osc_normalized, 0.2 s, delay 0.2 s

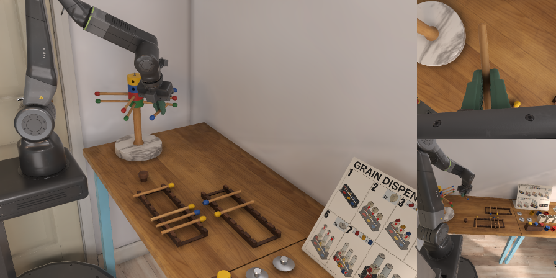R 454 -95 250, 30 26 -92, 66 -75 1, 9. Camera -113 -1326 800, 48 76 -44, 85 -52 2

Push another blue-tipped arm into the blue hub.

[-0.048, 0.135, 0.089, 0.002, -0.005, 0.096, 0.99]
